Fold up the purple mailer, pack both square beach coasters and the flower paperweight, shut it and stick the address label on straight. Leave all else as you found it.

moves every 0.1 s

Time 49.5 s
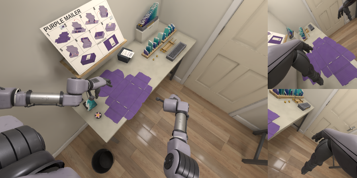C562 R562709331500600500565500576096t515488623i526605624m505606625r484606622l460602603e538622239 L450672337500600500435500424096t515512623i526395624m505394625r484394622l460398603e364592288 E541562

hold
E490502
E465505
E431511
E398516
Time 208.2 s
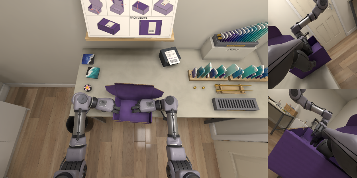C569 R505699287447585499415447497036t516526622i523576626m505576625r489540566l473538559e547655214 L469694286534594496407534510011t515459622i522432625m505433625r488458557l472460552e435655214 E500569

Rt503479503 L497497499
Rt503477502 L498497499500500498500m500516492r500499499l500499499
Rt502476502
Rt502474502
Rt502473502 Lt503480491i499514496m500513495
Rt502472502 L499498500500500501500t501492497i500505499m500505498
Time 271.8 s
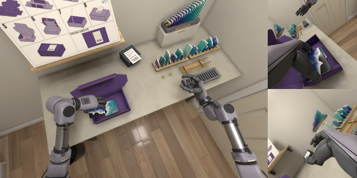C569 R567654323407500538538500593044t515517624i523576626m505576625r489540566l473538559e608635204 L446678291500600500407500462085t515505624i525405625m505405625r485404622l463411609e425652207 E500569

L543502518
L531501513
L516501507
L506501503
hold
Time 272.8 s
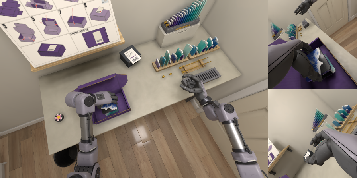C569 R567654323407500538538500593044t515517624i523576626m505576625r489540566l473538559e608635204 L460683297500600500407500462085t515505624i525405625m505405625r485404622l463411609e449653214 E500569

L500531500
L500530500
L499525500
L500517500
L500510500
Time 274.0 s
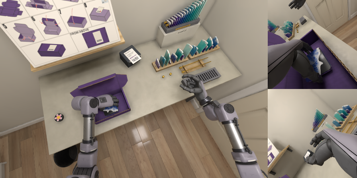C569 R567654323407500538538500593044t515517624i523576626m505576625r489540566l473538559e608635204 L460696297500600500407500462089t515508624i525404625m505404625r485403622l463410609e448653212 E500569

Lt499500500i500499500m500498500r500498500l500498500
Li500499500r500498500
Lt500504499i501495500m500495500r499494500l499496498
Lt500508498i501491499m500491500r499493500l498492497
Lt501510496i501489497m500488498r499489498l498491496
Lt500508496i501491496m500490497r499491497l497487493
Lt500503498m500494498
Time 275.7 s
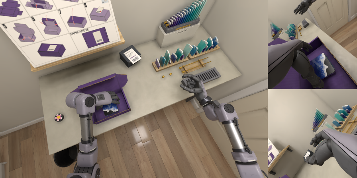C569 R567654323407500538538500593044t515517624i523576626m505576625r489540566l473538559e608635204 L460682296500600500407500462096t515518620i527389622m505388623r483389619l459394601e449653214 E500569

L482483494500503500500
L469486489499505500500
L458492486499507500500
L452498484500508500500
L451500485500507499500
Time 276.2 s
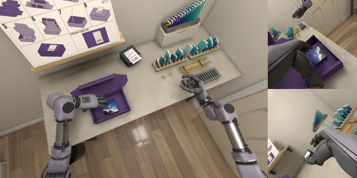C569 R567654323407500538538500593044t515517624i523576626m505576625r489540566l473538559e609635204 L441677290499600500404500473096t515518620i527389622m505388623r483389619l459394601e420651210 E500569

L451500486500506499500
L450501487500505500500
L450504487500504500500
L449506488500503500500
L449506490500503500500
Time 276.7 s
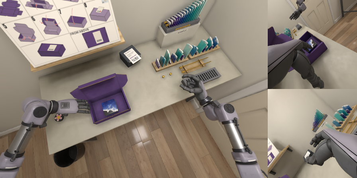C569 R567654323407500538538500593044t515517624i523576626m505576625r489540566l473538559e608635204 L415679283500600500402500481096t515518620i527389622m505388623r483389619l459394601e381627202 E500569

L449507491500503500500
L450508493500503500500
L450508495500502500500
L450508498500502500500
L451508499500503500500
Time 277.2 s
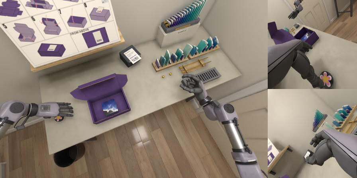C569 R567654323407500538538500593044t515517624i523576626m505576625r489540566l473538559e608635204 L389683281500600501401500485096t515518620i527389622m505388623r483389619l459394601e367608204 E500569

L460507499
L472505499499502500500
L484503499
hold
L499500500500500501500
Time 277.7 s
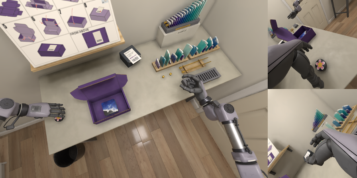C569 R567654323407500538538500593044t515517624i523576626m505576625r489540566l473538559e608635204 L378685280501600500401501488096t515518620i527389622m505388623r483389619l459394601e367609207 E500569

hold
hold
L500507500t500497502i499505503m500504502r500502502l501506503
L500514500t500493504i499509504m500507503r501506503l502508505
L501522500t500490504i499511503m500510502r501509503l502509505
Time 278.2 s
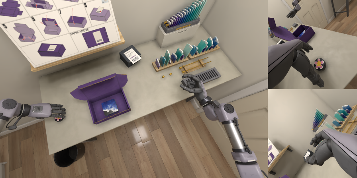C569 R567654323407500538538500593044t515517624i523576626m505576625r489540566l473538559e608635204 L378688280500600500401500488096t515514622i526395625m505393625r484392621l461402605e369612207 E500569

L501526500t500488503i499512502m500511501r501511501
L501525500t500488501i499509500m500511500r501511500l501503502
L500520500t500494500i500504500m500505500r501510500l501504502
L499514500t500496500i500503500m500505500r500505500
L500509500i500501500m500501500r500503500
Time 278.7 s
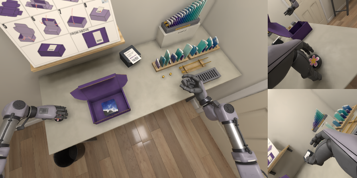C569 R567654323407500538538500593044t515517624i523576626m505576625r489540566l473538559e608635204 L378699280500600500401500488080t515501624i525406626m505405625r485407622l462408608e376622209 E500569

L500505500t500493501i500504500m500503500
Lt500500499i500499500m500501500
Lt500494500i500502500m500502500
Lt500502500i500499500
Lt500501500
hold
Lt500497500i500503500m500503500r500504500l500502501
Lt500496500i500504500m500505500r500505500l501503501
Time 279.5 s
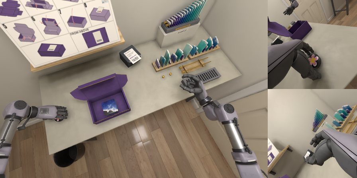C569 R567654323407500538538500593044t515517624i523576626m505576625r489540566l473538559e608635204 L378700280500600500401500488073t515497625i525409626m505409625r485409621l463409608e377623210 E500569

Lt500496500i500504500m500505500r500505500l501503501
Lt500496500i500504500m500505500r500505500l501504501
Lt500496500i500504500m500505500r500505500l501504500
Lt500496500i500504500m500505500r500505500l501502499
Lt500496500i500504500m500505500r500505500
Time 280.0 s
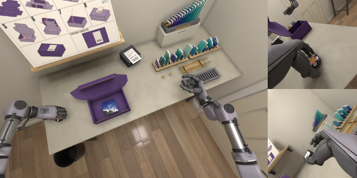C569 R567654323407500538538500593044t515517624i523576626m505576625r489540566l473538559e608635204 L378700280500600500401500488060t515491625i524415626m505417625r486417621l465418611e377623210 E500569

Lt500496500i500505500m500505500r500505500
Lt500496500m500505500r500505500l500502499
Lt500496500i500505500m500505500r500505500l501505500
Lt500496500i500505500m500505500r500505500l501506500
Lt500496500i500505500m500505500r500505500l501506500
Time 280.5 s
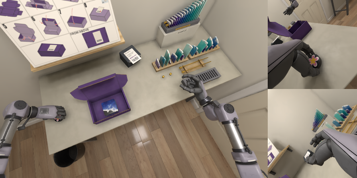C569 R567654323407500538538500593044t515517624i523576626m505576625r489540566l473538559e608635204 L378700280500600500401500488049t515487625i523422626m505424625r487425621l465422609e377623210 E500569

Lt500501500i499505500m500501500r500505500l501506500
Lt500498500i500501500l501506500
Lt500490499i500504499m500502499
Lt501482498i500506499m500504499
Lt501481497i499508499m500505499
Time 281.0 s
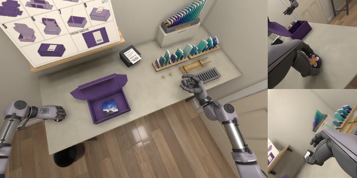C569 R567654323407500538538500593044t515517624i523576626m505576625r489540566l473538559e608635204 L378700280500600500401500488046t515485625i523423625m505424625r487429621l467428609e377623210 E500569

Lt502482497i499511499m500507499r500501500l500501500
Lm500508498r500502500l500502500
Li499512498
hold
L500498500
L500495500
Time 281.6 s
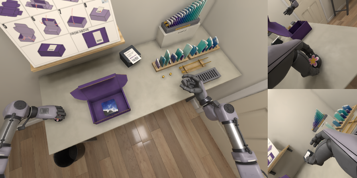C569 R567654323407500538538500593044t515517624i523576626m505576625r489540566l473538559e608635204 L378699280500600500401500488045t515484624i523424626m505425625r487431621l467430609e377623210 E500569

L503488500
L508480501500499500500
L519476502500498500500
L534476503500496500500
L546480504500496499500
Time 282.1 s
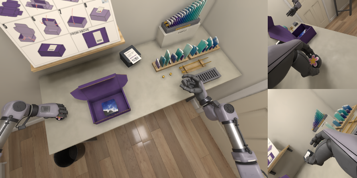C569 R567654323407500538538500593044t515517624i523576626m505576625r489540566l473538559e609635204 L388689281499600500401499484045t515485624i523424626m505425625r487431621l467430609e372616205 E500569

L552482504500496499500
L552483505500496500500
L553483505500496500500
L553484506500495499500
L552485507500494499500
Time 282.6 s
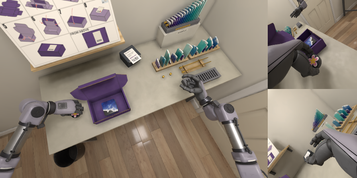C569 R567654323407500538538500593044t515517624i523576626m505576625r489540566l473538559e608635204 L416680284500600500403500476045t515485624i523424626m505425625r487431621l467430609e379625202 E500569

L553487509500493499500
L553491512500493500500
L553496515500494500500
L553500517501495500500
L552502517500496500500
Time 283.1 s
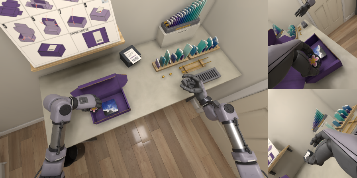C569 R567654323407500538538500593044t515517624i523576626m505576625r489540566l473538559e608635204 L443677291500600501406500465045t515485624i523424626m505425625r487431621l467430609e415649207 E500569

L551503516500497500500
L544503514500498500500
L531502510
L517501505500499500500
hold
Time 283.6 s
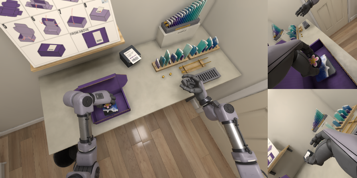C569 R567654323407500538538500593044t515517624i523576626m505576625r489540566l473538559e608635204 L460678296500600500407500462045t515485624i523424626m505425625r487431621l467430609e449653215 E500569

hold
hold
hold
hold
L500507501
L500514501
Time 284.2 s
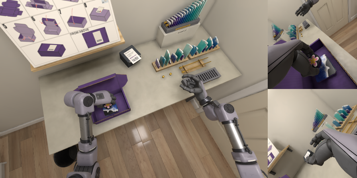C569 R567654323407500538538500593044t515517624i523576626m505576625r489540566l473538559e608635204 L460680297500600500407500462045t515485624i523424626m505425625r487431621l467430609e449653215 E500569

L500521500
L500526499
L500525499
L500520500
L500513501
